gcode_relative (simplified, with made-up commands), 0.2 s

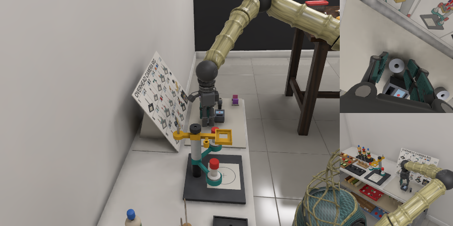R 746 -52 813, 1 0 -100, 20 -98 0, 52. Camera 706 971 1529, 16 -82 -55, -99 -14 -8

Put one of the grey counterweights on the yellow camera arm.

G91 G1 X0.2 Y-0.4 Z-1.7
